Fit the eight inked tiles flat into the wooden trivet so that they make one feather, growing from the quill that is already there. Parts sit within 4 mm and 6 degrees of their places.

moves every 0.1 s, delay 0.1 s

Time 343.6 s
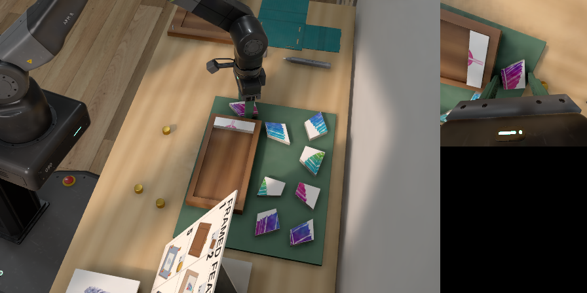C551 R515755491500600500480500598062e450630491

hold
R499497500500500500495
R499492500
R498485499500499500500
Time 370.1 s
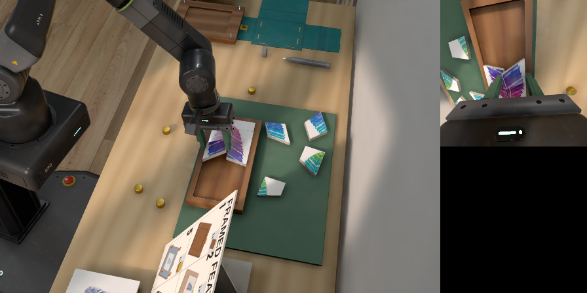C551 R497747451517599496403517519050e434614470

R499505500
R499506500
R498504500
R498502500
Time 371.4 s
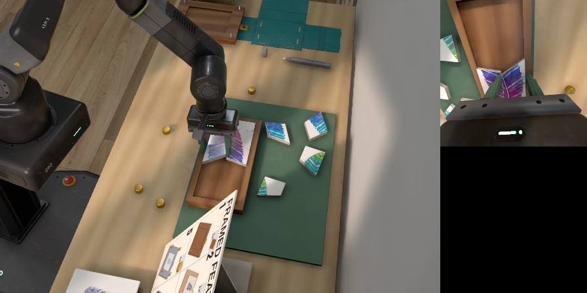C551 R496751452507600499402507520050e440618470

hold
hold
R499496500
R499491500
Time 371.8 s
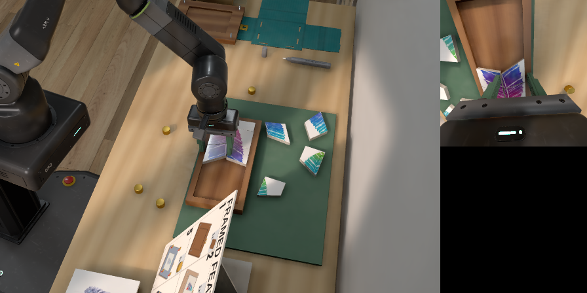C551 R496751452506600499402506520057e439618470

R503486501500500499512
R510484504499498500500
R521487508499496501500
R532492513498495501500
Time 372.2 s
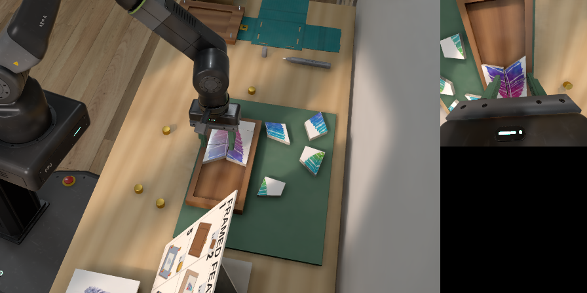C551 R500745453506600498402506518057e438617471

R542496516498494502500
R551498519497492502500
R556499521497491502500
R556499522497491501500
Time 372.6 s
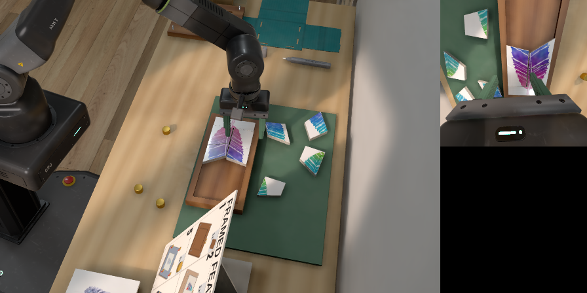C551 R520743461503600495400503507069e450627477

R556500521496491501500
R556500521496491501500
R553502520497492501500
R546503517497493500500
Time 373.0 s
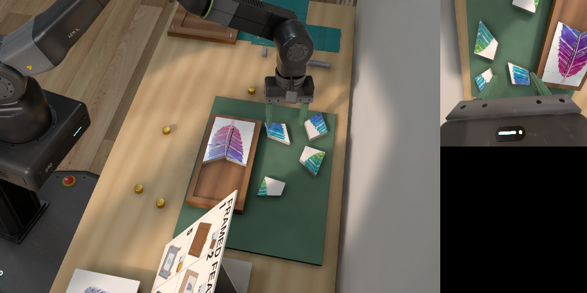C551 R545744471501599489400500493069e464645484

R536504513498494500500
R525505509499496500500
R514505505499497499500
R505502502
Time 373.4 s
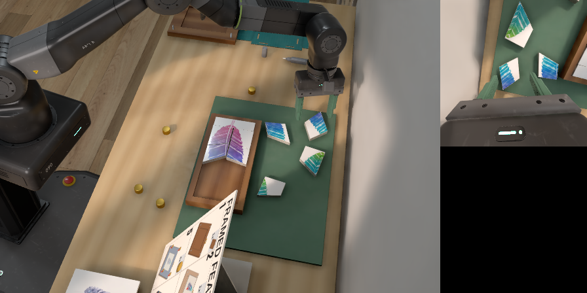C551 R559746476501599486401499486069e471659487

hold
hold
R499499499
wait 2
R499498499
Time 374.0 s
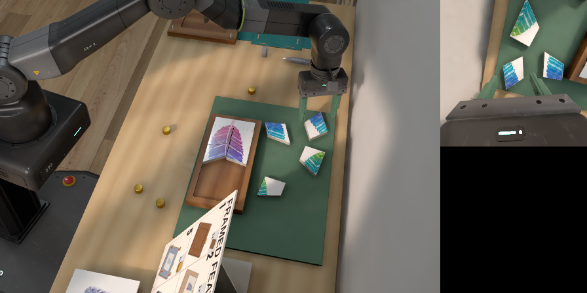C551 R560747477502599486401500485069e471659487

hold
hold
hold
R499506499
R499514498
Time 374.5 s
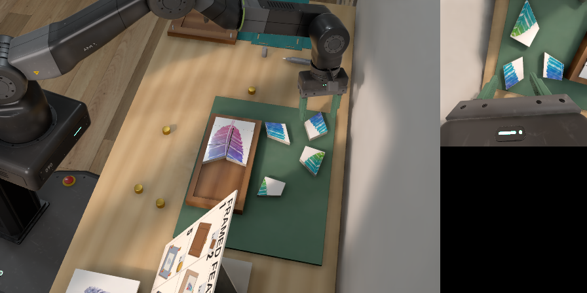C551 R560747477502599486401500485069e471660487

R499516498
R499514499
R499509500
R499505500500500500478
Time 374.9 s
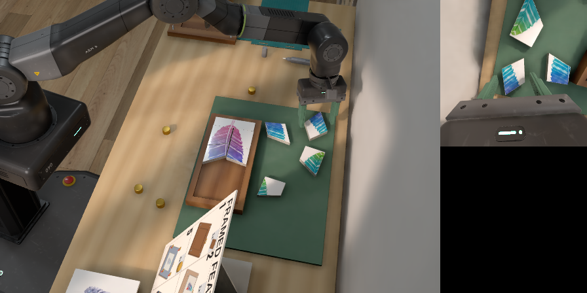C551 R560754476502599486401500485069e473663487

R498502500
hold
hold
hold
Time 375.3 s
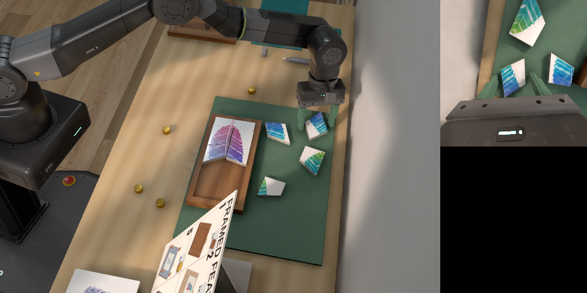C551 R560755476502599486401500485054e473663487

R499499499500500500495
R499498499
R499492499
R498485499
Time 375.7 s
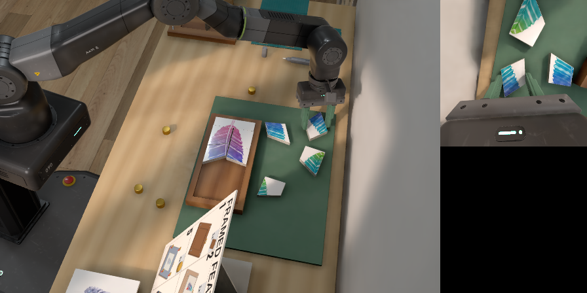C551 R560754476501599486401499485050e473663487

R493477496501501499500
R485473492501502499500
R474477486500504498500
R465487481500505497500
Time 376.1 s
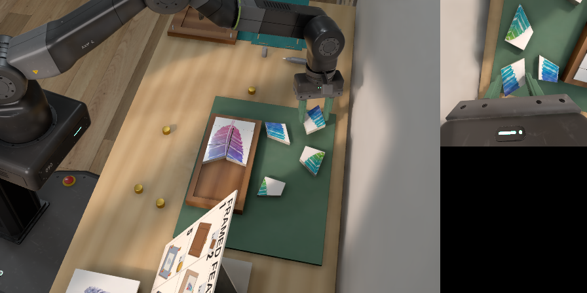C551 R554744473503599487401501488050e467650485

R457492476500506497500
R451494473500507497500
R449496471500508497500
R448498471500508497500
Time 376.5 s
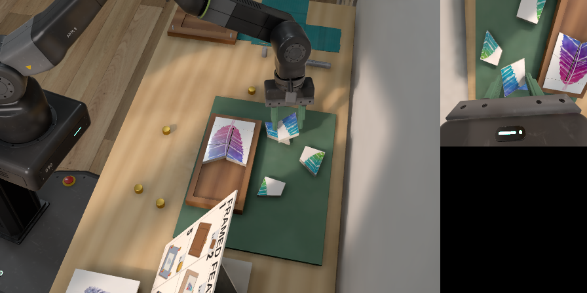C551 R534742461507599486400507498050e454632478

R448499471500508497500
R448499471500507497500
R449500471499507497500
R450501471499508496500
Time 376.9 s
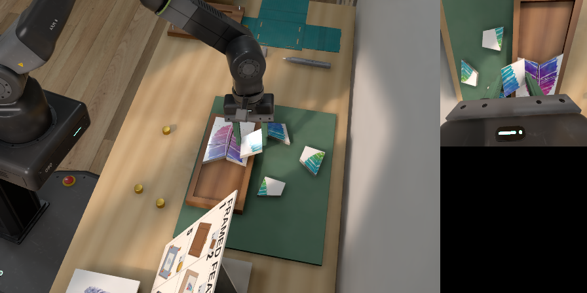C551 R512742448511598485401512510050e442620472

R455502474499507497500
R461503478499505498500
R472506485500504498500
R482506490500503499500
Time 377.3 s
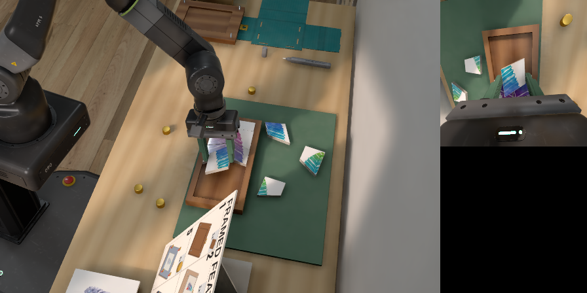C551 R496744438514598484403517518050e435614467

R490503495
hold
hold
hold
hold
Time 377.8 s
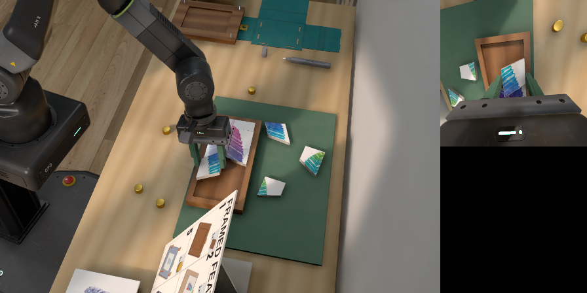C551 R493745437513598483403517519050e434614466

hold
R499500501
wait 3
R499501500500500499500
R500504500
